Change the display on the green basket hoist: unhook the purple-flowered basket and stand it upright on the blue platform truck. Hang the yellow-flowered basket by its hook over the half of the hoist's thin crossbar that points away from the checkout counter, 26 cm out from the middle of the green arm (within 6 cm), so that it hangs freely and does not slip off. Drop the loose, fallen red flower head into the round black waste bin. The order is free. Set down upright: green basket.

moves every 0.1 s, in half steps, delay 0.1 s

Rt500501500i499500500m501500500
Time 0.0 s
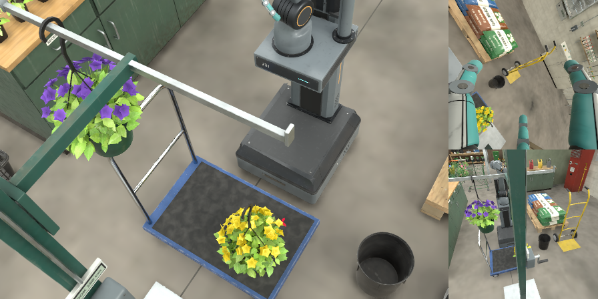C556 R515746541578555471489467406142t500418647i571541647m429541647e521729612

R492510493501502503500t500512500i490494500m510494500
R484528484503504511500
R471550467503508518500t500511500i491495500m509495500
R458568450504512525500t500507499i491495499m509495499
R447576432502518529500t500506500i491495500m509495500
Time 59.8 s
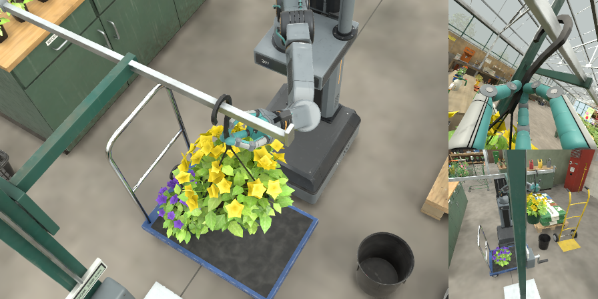C556 R468741418426455450445497583002t500489646i505505643m493504645e517768528

Rt498535472
R498492503t498535472
Rt498535472
Rt498535472
Rt498535472
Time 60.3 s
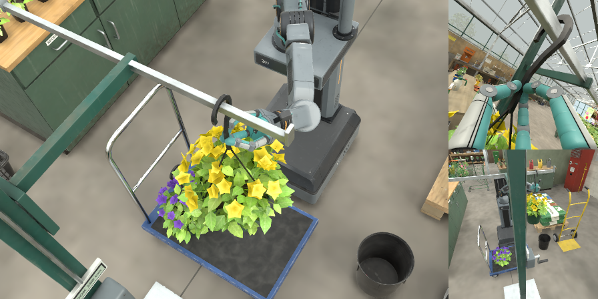C556 R468741418426455450445497583002t500489646i505505643m493504645e517769528

Rt498535472
Rt498535472
R498492503t498535472
Rt498535472
Ri497479492
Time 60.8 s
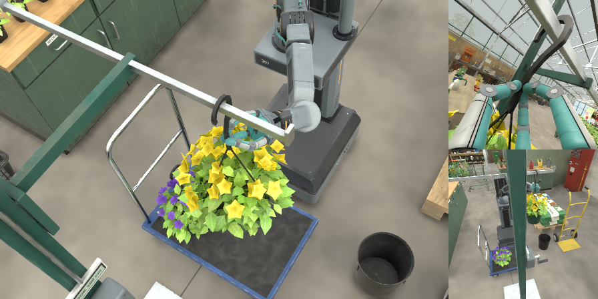C556 R468741418426455450445497583001t500489646i505505642m493504645e517769528

Rm523474472
R499496506t500532476i495483493m524477474
Rt500516491i498494498m511490491
Rt500499500i502500500m498500500
Rt500497500i504501500m496501500
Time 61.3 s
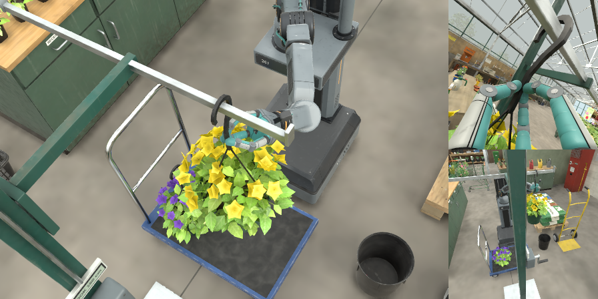C556 R468741418426455450445497583003t500488646i505505642m493505645e517769528

Rt500496500i506501501m495501500
Rt500487500i516507503m486507501
Rt500473500i529515504m475514501
Rt500474500m476514501
Rt500484500m484509501
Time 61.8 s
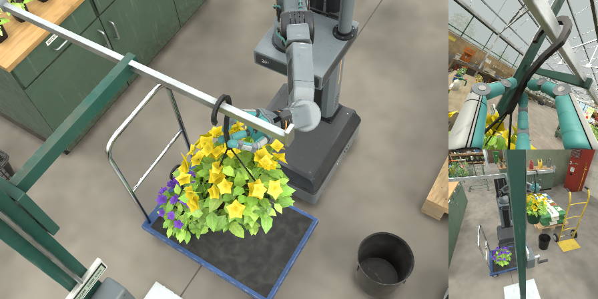C556 R468740418426455450445498583043t500468647i524514646m475514646e517769528

Rm493504500
Ri502501500
Rt500501500
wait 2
R500498504
R507500511
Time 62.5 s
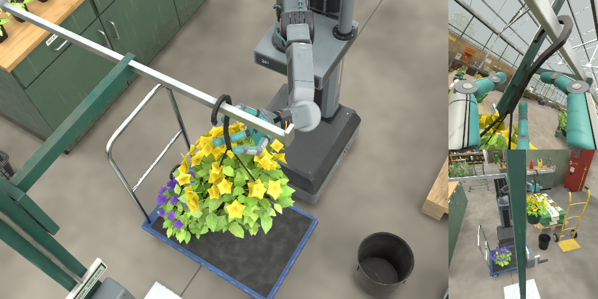C556 R468741418426455450445498583066t500459646i536521646m464520647e517769528

R520500521
R541500533
R558498543
R574496552500500500500
R581494559
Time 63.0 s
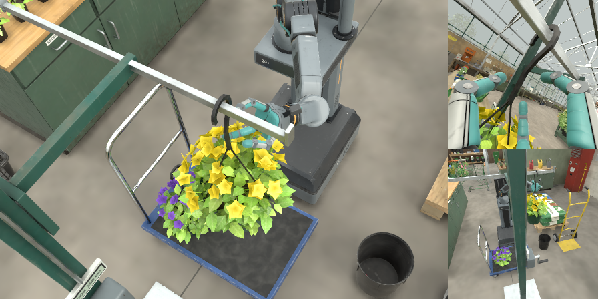C556 R477741424426455450445497583066t500459646i536521646m464520647e522761534

R590492564
R595492567
R598492569
R598492569
R592492565
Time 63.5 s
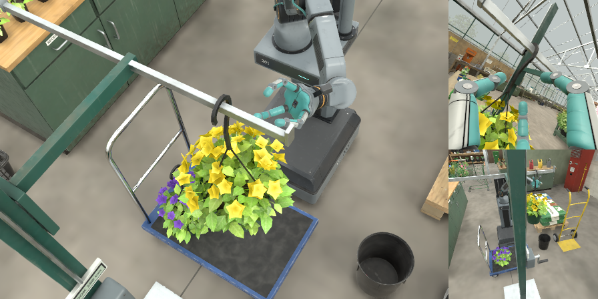C556 R498740437427455449444497583066t500459646i536521646m464520647e531750545

R582492557
R565492547
R549494536
R528496523
R514496513
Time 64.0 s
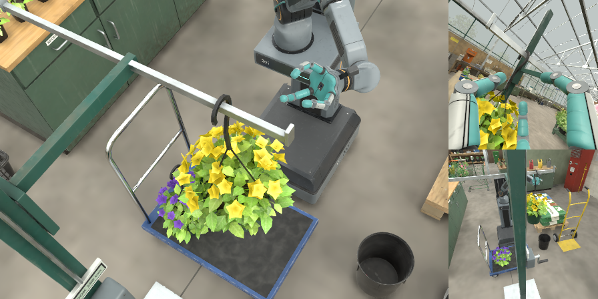C556 R512739447427455449445497583066t500459646i536521646m464520647e537746551

hold
R499498502
hold
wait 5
R497500498
hold
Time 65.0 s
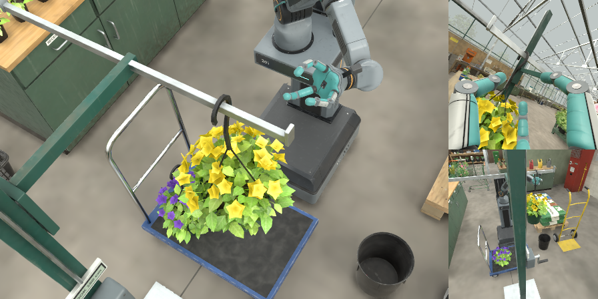C556 R512739447426455450445497583066t500459646i536521646m464520647e537746551

hold
hold
hold
hold
hold
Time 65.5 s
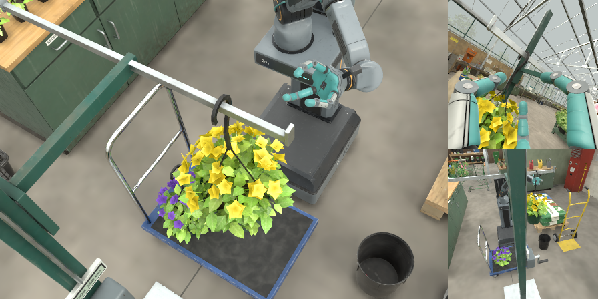C556 R512739447426455450445497583066t500459646i536521646m464520647e537746551

hold
hold
hold
hold
hold
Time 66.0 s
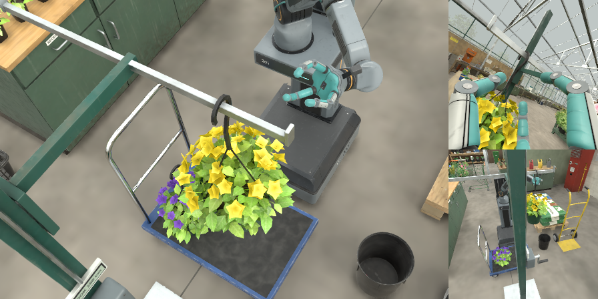C556 R512739447426455450445497583066t500459646i536521646m464520647e537746551

done
